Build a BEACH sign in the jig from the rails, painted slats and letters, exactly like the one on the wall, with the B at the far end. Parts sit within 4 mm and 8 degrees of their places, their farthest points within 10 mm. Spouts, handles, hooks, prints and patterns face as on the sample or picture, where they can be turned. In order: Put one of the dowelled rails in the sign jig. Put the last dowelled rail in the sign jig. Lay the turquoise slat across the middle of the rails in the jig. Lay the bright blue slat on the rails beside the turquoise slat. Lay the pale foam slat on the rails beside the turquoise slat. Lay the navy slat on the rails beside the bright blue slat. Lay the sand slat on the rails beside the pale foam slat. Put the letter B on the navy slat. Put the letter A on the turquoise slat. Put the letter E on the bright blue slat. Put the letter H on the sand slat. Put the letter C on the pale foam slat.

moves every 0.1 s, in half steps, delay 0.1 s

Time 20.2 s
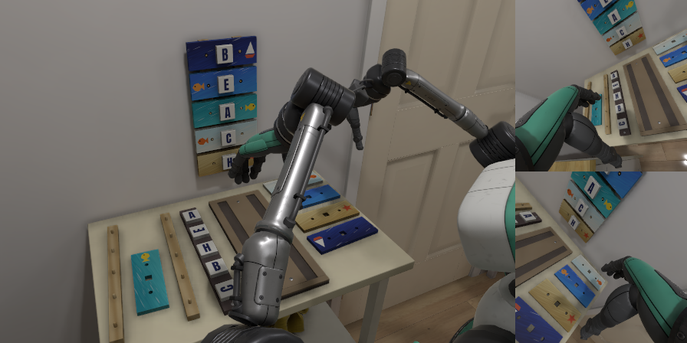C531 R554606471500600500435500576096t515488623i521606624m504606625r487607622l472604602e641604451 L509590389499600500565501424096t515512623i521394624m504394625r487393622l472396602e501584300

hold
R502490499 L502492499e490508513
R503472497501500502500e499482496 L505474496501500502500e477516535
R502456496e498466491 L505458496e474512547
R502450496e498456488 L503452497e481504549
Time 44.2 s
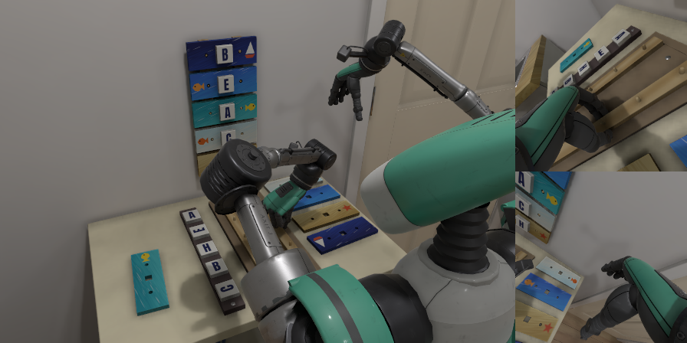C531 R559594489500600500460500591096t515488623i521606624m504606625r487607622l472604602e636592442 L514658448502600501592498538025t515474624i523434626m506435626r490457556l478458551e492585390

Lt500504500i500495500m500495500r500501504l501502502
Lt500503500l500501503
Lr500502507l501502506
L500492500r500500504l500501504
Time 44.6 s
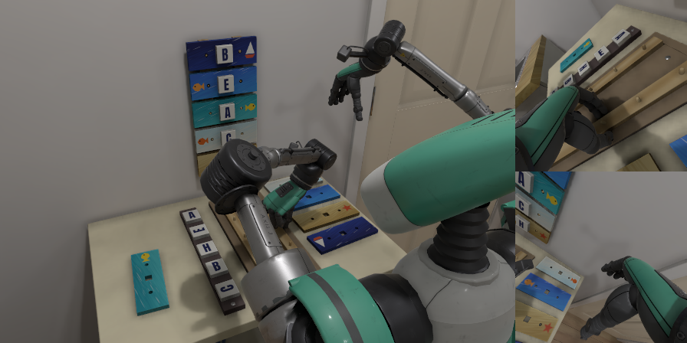C531 R559594489500600500460500591096t515488623i521606624m504606625r487607622l472604602e636592442 L514658448502600501592498538033t515477624i523429626m506430626r490458560l478459553e492585390

L500478500r500500503
L497466497t500505500i500495500m500495500r500500502l500500502
L491462492t500510500i500490500m500489500
L474470484498502499500t500515500i500485500m500485500e482474478
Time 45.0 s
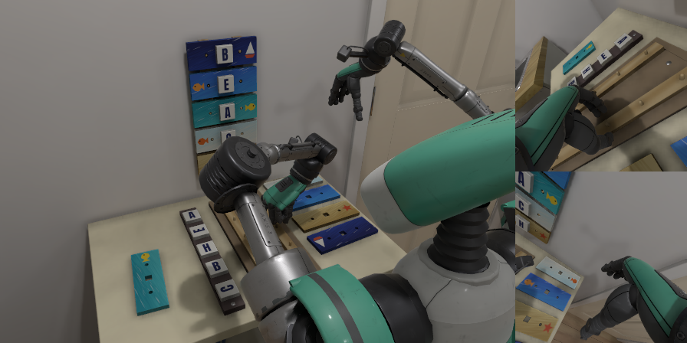C531 R559594489500600500460500591096t515488623i521606624m504606625r487607622l472604602e636592442 L514653447502600501592498538039t515480624i523426626m506426626r490459564l478460558e492583389

L450486473t500515500i500485500m500485500r500501501l500500501
L426496461500502500500
L409500450r500501501
L400498445499502502500t500502500l501500501
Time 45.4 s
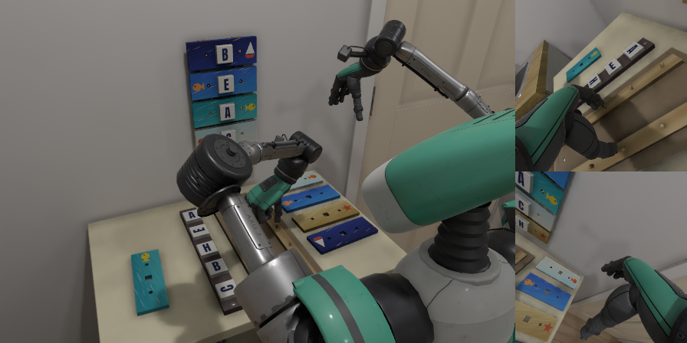C531 R559594489500600500460500591096t515488623i521606624m504606625r487607622l472604602e636592442 L502651441502600501593498537071t515496624i523410626m506410626r490460565l478460559e484579382

L399500444499502502500e434492432
L400498445e439492425
L400498445499502502500e443498424
L401500444499502502500e447504422
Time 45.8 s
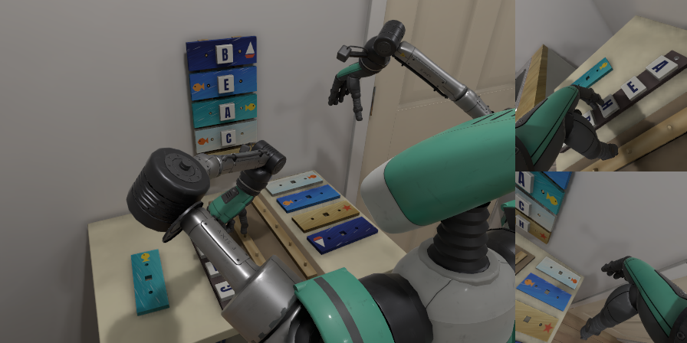C531 R559594489500600500460500591096t515488623i521606624m504606625r487607622l472604602e636592442 L480650429502600501594498535073t515497624i523409626m506409626r490460566l479460560e469577367

L401500444499502502500
L402500447
L402500447500502500500
L405504449e459542421
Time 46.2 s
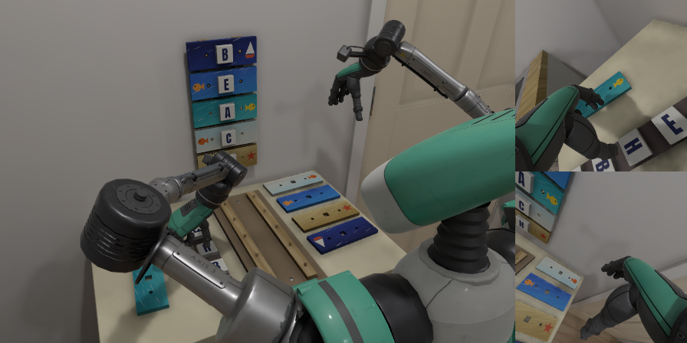C531 R559594489500600500460500591096t515488623i521606624m504606625r487607622l472604602e636592442 L459651418502600500594498534073t515497624i523409626m506409626r490460566l479460560e459579350

L411508451499502502500e462556429
L429516461e472550442
L454526474e484538466
L479522488e491524485
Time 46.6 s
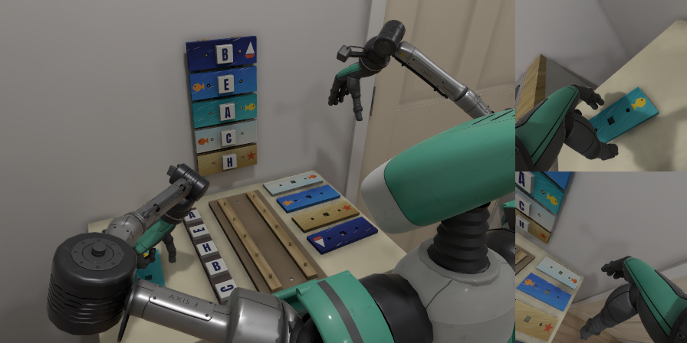C531 R559594489500600500460500591096t515488623i521606624m504606625r487607622l472604602e636592442 L442653409502600500594498533073t515497624i523409626m506409626r490460566l479460560e451589335

L493512497
hold
hold
hold
L503512500500502503500
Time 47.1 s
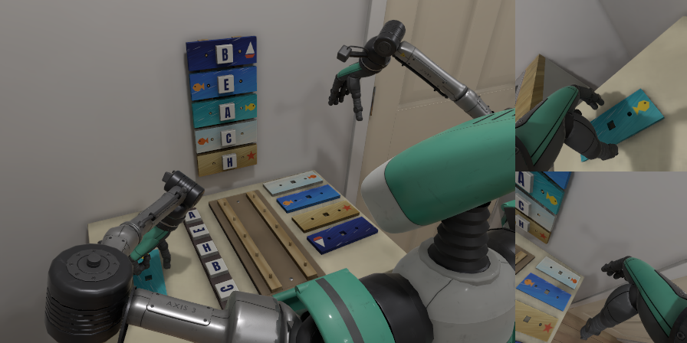C531 R559594489500600500460500591096t515488623i521606624m504606625r487607622l472604602e636592442 L440655408501600500594499533073t515497624i523409626m506409626r490460566l479460560e450593333

L503524500
L500528500e496518505
L500526500t500497500i500501500m500503500e494522501
L500520500t500495500i500503500m500505500
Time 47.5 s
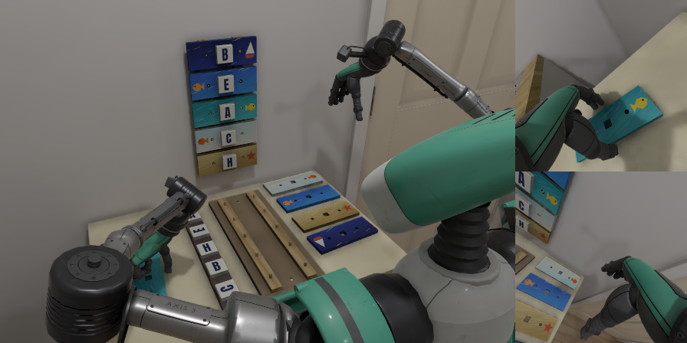C531 R559594489500600500460500591096t515488623i521606624m504606625r487607622l472604602e636592442 L440659408500600500595500532073t515497624i523409626m506409626r490460566l479460560e449594334

L500510500
L501506498t500495500i500503500m500505500
Lt500496500i500503500m500505500
Lt500496500i500503500
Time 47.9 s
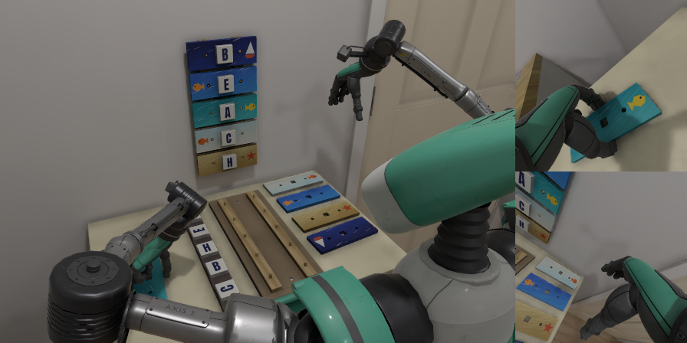C531 R559594489500600501460500591096t515488623i521606624m504606625r487607622l472604602e636592442 L440662408499600500595501532066t515493624i523412626m506412625r490460566l479460560e449596334

Lt500501500i500503500m500505500
Li500499500m500505500
hold
L500502500t500499500i500499500m500501500
L502494501t500490500i500504500m500504500r500500499l500500499
L502480501t501481499i500509500m500508499r500500497l500500497
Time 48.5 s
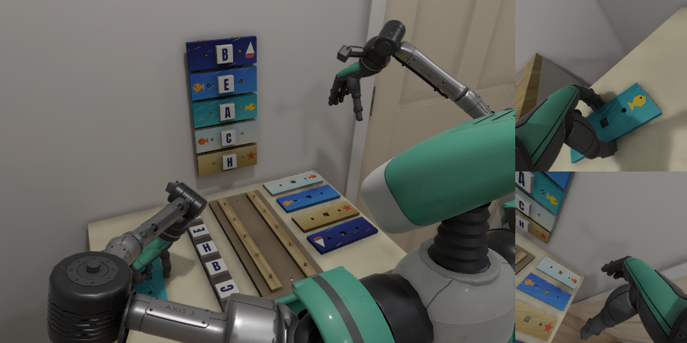C531 R559594489500600500460500591096t515488623i521606624m504606625r487607622l472604602e636592442 L440662408499600500595501532065t515493624i523413626m506414625r490460566l479460560e449596334

L502456501t501477497i499511499m500511498
L504442501500502500500r500500497l501500497
L515448507500508500500t501478497i499512499m500513498r500500497
L526466513500518500500r500500497l500500498
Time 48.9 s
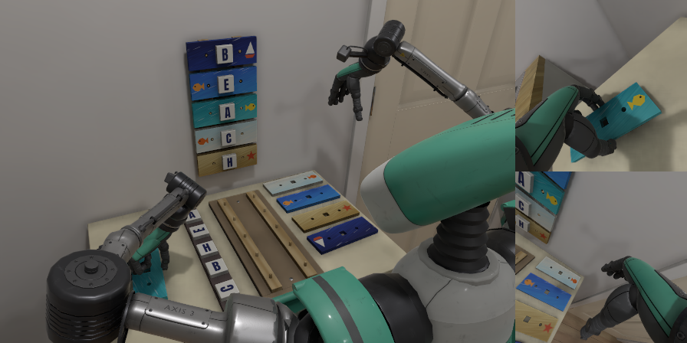C531 R559594489500600500460500591096t515488623i521606624m504606625r487607622l472604602e636592442 L440654408500600500595500532060t515490624i523415625m506415625r490460563l479460556e449595333

L539484521500526500500r500500497l500500498
L550494527500532500500e506484512
L555498531500536500500i499511499r500499497l500499498
L557498531500538500500
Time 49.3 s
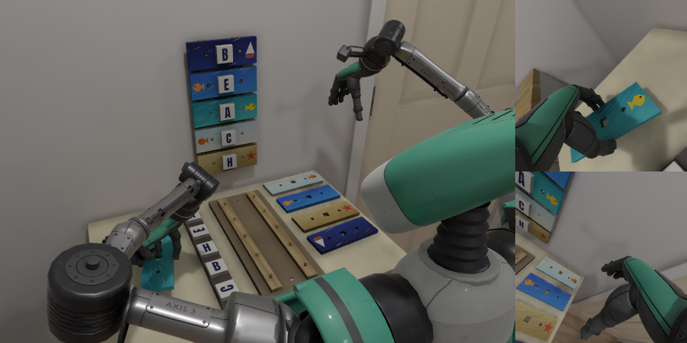C531 R559594489500600500460500591096t515488623i521606624m504606625r487607622l472604602e636592442 L448650412500600500599500515060t515490624i524415625m507415625r491460559l479460554e450592334

L557500531501538498500
L555500531501536498500r499499499l500499498
L555500531501536498500
L557500531500538500500e508486519
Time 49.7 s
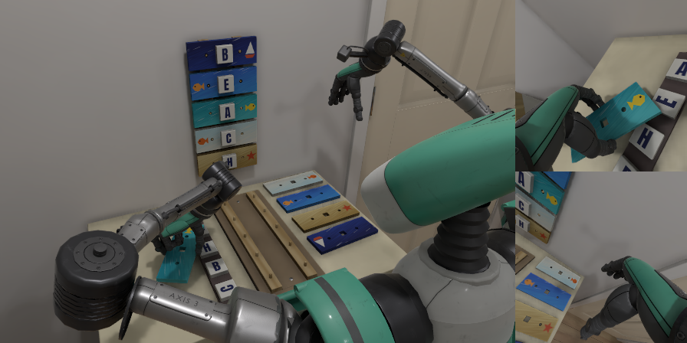C531 R559594489500600500460500591096t515488623i521606624m504606625r487607622l472604602e636592442 L460650419500600500599500487060t515490624i523415625m507415625r490459557l479459552e451591338

L557498531500538500500r500498499
L557498531501538498500
L557500531501538498500
L555500531501536498500
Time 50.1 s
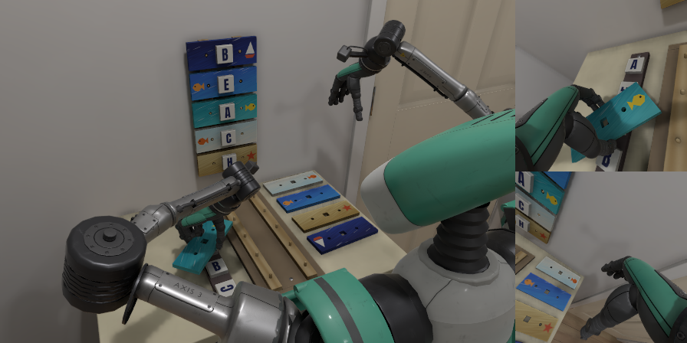C531 R559594489500600500460500591096t515488623i521606624m504606625r487607622l472604602e636592442 L472650426500600500592500460060t515490624i523415625m507415625r490457556l478458551e453588342

L555498531501536498500e510490523
L557498531501538498500e509488520
L557498531500538500500
L556500530500538500500
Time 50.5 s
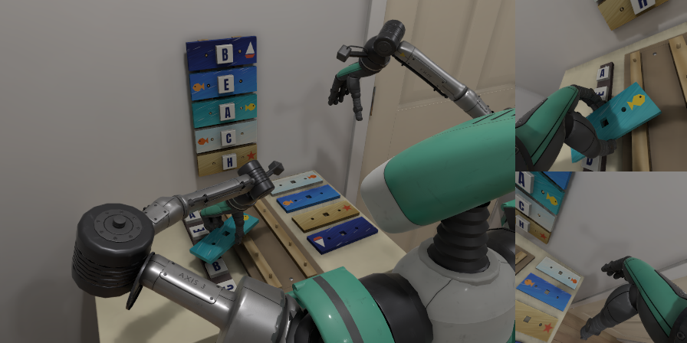C531 R559594489500600501460500591096t515488623i521606624m504606625r487607622l472604602e636592442 L484650432500600501578500437060t515490624i523415625m507415625r490457556l478458551e454587347

L555500531501536498500
L555502531501536498500
L551504529501534498500e511496524
L547508525501530498500
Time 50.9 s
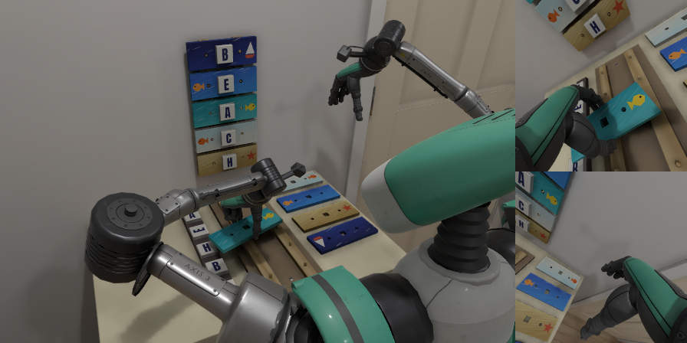C531 R559594489500600500460500591096t515488623i521606624m504606625r487607622l472604602e636592442 L496650439500600500558500418060t515490624i523415625m507415625r490457556l478458551e456586353

L535506518501522498500
L520502511500514500500
L508498506
L502500501501502498500
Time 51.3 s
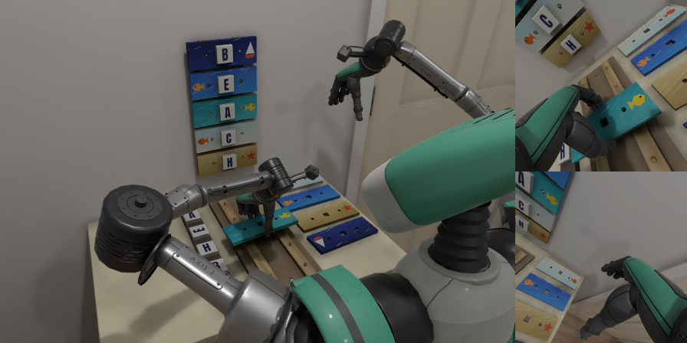C531 R559594489500600500460500591096t515488623i521606624m504606625r487607622l472604602e636592442 L504651443501600500543500410060t515490624i523415625m507415625r490457556l478458551e458586357

L501500498
hold
hold
hold
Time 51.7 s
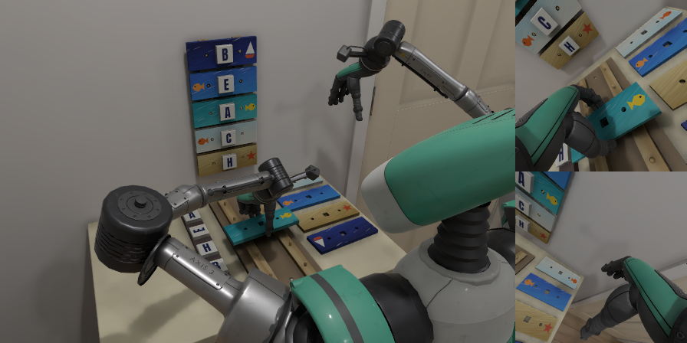C531 R559594489500600500460500591096t515488623i521606624m504606625r487607622l472604602e636592442 L504651443501600500542500409060t515490624i523415625m507415625r490457556l478458551e458586357

L498502499499502504500
L498506499499504507500
L500508500
L500510500
L500514500
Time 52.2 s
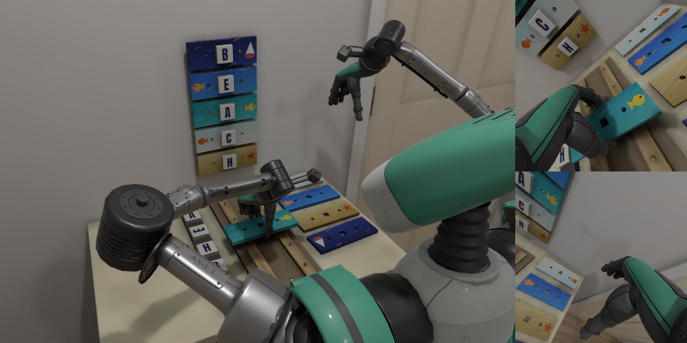C531 R559594489500600500460500591096t515488623i521606624m504606625r487607622l472604602e636592442 L504653443498600500540501408060t515490624i523415625m507415625r490457556l478458551e458586358

L500516500
L501516498
L501516498
hold
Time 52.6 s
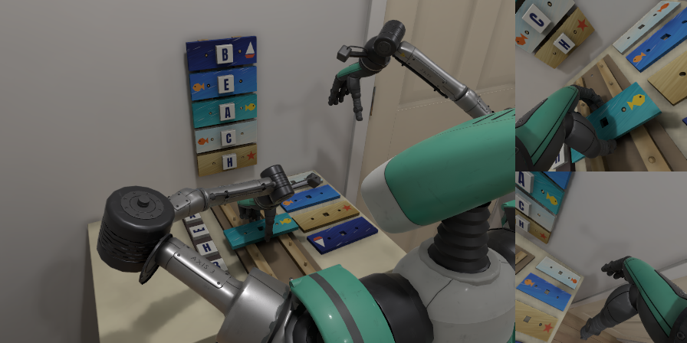C531 R559594489500600500460500591096t515488623i521606624m504606625r487607622l472604602e636592442 L504656443498600500540501409060t515490624i523415625m507415625r490457556l478458551e458588358

L498510499
hold
hold
L498504499t500483498i500508500m499509499
L498500499t500494500i500503500m500503500
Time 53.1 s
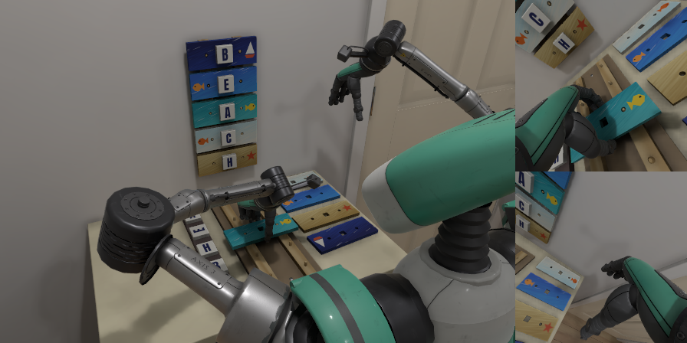C531 R559594489500600500460500591096t515488623i521606624m504606625r487607622l472604602e636592442 L504656443498600501540501409060t515490624i523415625m506415625r490457556l478458551e458588358

L500500500t500501500i500499500m500499500
Lt500501500i500499500
Lt500501500i500498500m500498500
Lt500502500i500498500m500498500
Lt500505500i500495500m500495500r500501501l500501501
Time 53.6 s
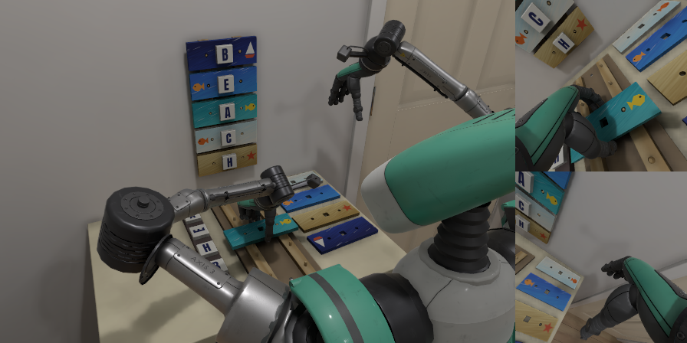C531 R559594489500600500460500591096t515488623i521606624m504606625r487607622l472604602e636592442 L504656443498600500540501409065t515493624i524413625m506413625r490457556l478458551e458588358

Li500497500m500496500r500501502
Ri501500500r500492501l500499501 Lt500503500m500498500r500502506l500501504
Ri502500500m501500500r500462496l502480507 Lr500501504
Rm502500500r502438471l505448498 Ll501501506
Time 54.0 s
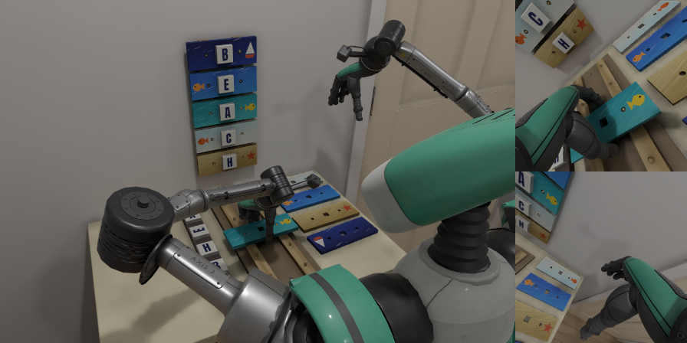C531 R559594489500600500460500591096t515488623i522605624m504606625r487601622l472603603e636592442 L504656443498600500540501409073t515497624i524410625m506409625r490459560l478460553e458588358

Ri502500500m502500500r502448450l507438471 Lr500502503
Rr503476452l505461452 Lr500502503l501501504
Rl502488464 Lr500501503l500500502
Rl500501484 Ll500500501
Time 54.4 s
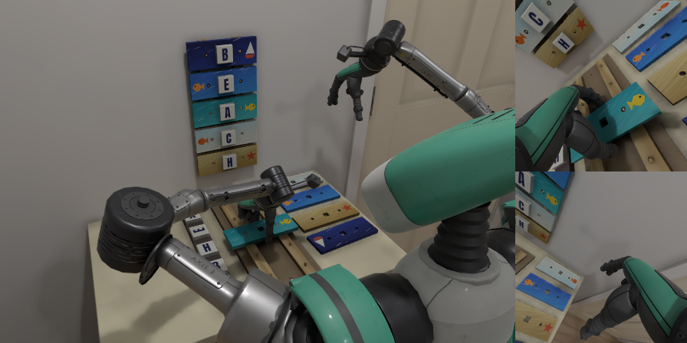C531 R559594489500600500460500591096t515488623i524605624m506606625r490540571l479538569e636592442 L504656443498600500540501409073t515497624i524410625m506409625r490461564l479461559e458588358

Rr500500498 Lr500499501
Rr500500499l500501497 L501494498r500499501
Rl500500498 L501486498r500499501e502486494
L498470499
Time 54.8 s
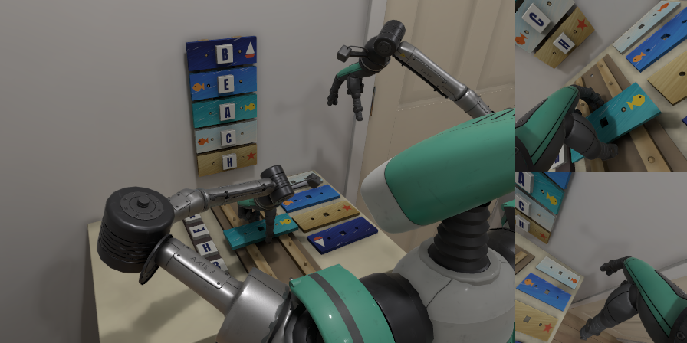C531 R559594489500600500460500591096t515488623i524605624m506606625r490540566l478539560e636592442 L504655443498600500540501409073t515497624i524410625m506409625r490460565l479461559e458588358

L497452497
L485436493
L468428485
L447428473
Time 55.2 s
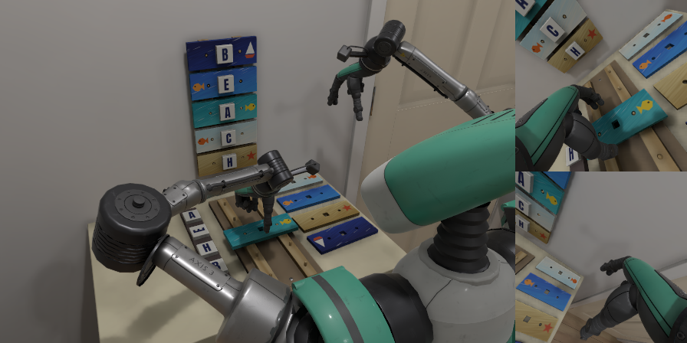C531 R559594489500600500460500591096t515488623i524605624m506606625r490540566l478539560e636592442 L502645442498600500540501409073t515497624i524410625m506409625r490460566l479461559e458585355

L426434461e473504419
L414450454498500499500e472516413
L408468452e474532415
L405486452498500499500e479542421
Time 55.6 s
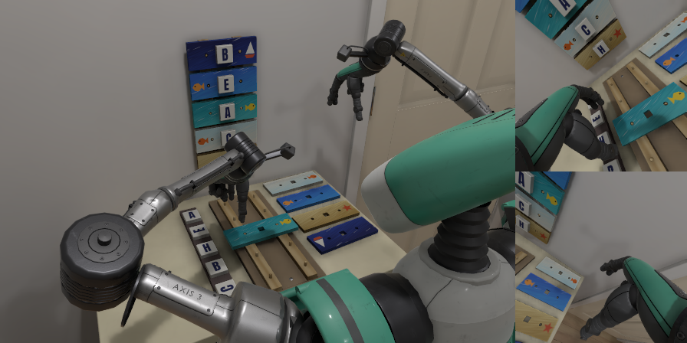C531 R559594489500600500460500591096t515488623i524605624m506606625r490540566l478539560e636592442 L486632434499600500541501409073t515497624i524410625m506409625r490460566l479461559e453586339

L405494452e483546419
L411498454e489542427
L417500456500500500500
L434500465
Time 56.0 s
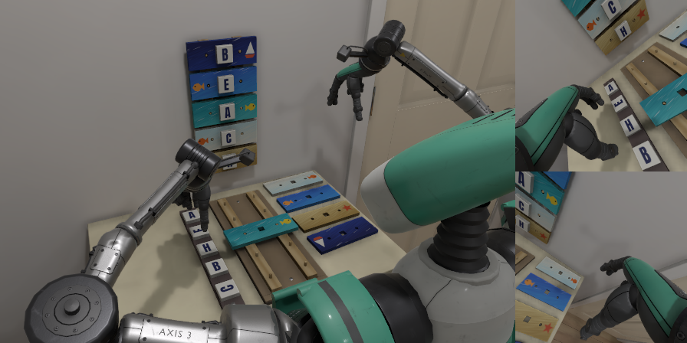C531 R559594489500600500460500591096t515488623i524605624m506606625r490540566l478539560e636592442 L466631424499600500540500409073t515497624i524410625m506409625r490460566l479461559e449595323

L455500476498500499500
L476500488
hold
hold
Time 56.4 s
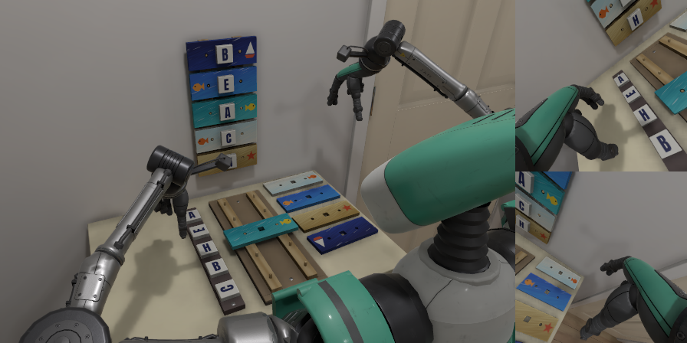C531 R559594489500600500460500591096t515488623i524605624m506606625r490540566l478539560e636592442 L458631420500600500540500408073t515497624i524410625m506409625r490460566l479461559e449600316

hold
hold
hold
R497502497497500503500
R492506494493500505500
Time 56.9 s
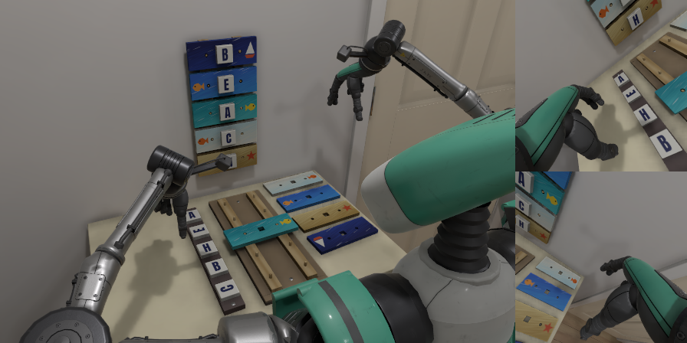C531 R559594489500600500460500591096t515488623i524605624m506606625r490540566l478539560e636592442 L458631420500600500540500409073t515497624i524410625m506409625r490460566l479461559e449600316

R489510488488500508500
R483512483484500513500
R478516477479500519500
R474516472474500523500
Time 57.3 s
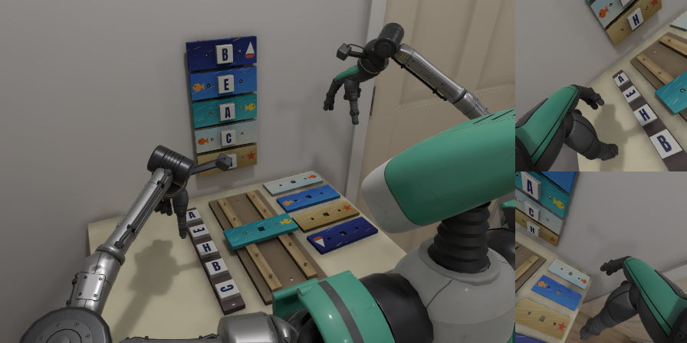C531 R556596486492599491459505591096t515488623i524605624m506606625r490540566l478539560e636594442 L458631420500600500540500409073t515497624i524410625m506409625r490460566l479461559e449600316

R471516466467500525500e505518504
R469514459462500526500e506518502
R465510454456502529500e505524504
R466500450449504531500e502526504
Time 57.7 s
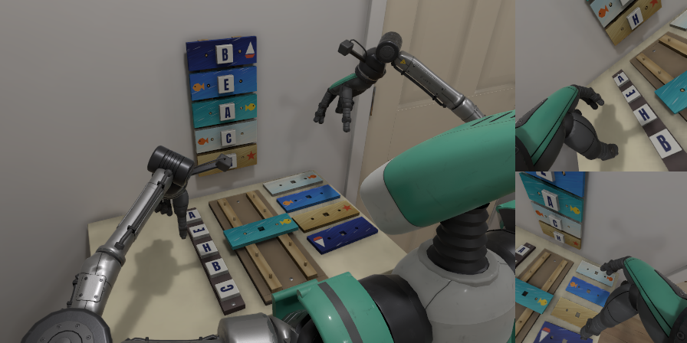C531 R548599477474591467457520588096t515488623i524605624m506606625r490540566l478539560e636598443 L458631420500600500540500409073t515497624i524410625m506409625r490460566l479461559e449601316

R469496447442504533500e505530504
R471486443437506534500e509532502
R475480444430506533500e507536503
R481464447422506533500e509538502
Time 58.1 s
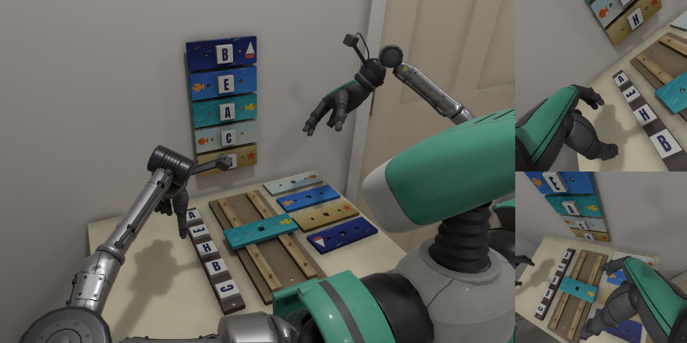C531 R541597464453561436453544576096t515488623i524605624m506606625r490540566l478539560e638604444 L458631420500600500540500409073t515497624i524410625m506409625r490460566l479461559e449600316

R488454454415506529500e511542499
R499440463409506527500e513542497
R509430473402504526500e513542497
R514422488394502523500e515542494
